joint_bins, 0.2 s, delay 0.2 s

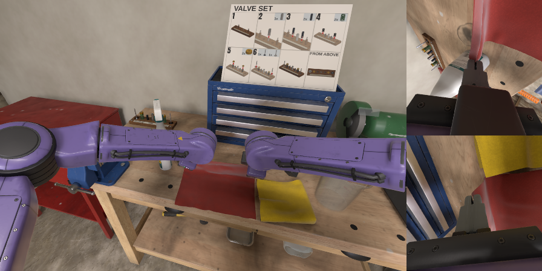R joints 127 18 53 96 -77 -66 13, 616 -74 991, 59 -6 -80, -80 10 -60, 2. L joints 118 26 60 95 -81 -94 5, 626 168 985, 56 38 -74, -82 17 -54, 2. Torso joints 702. Base. Head 10 35. Camera 137 15 1436, 81 14 -57, 18 -98 0

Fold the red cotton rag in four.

134 124 122 146 112 127 157 0 130 141 124 151 108 137 142 0 128 128 128 128 128 128
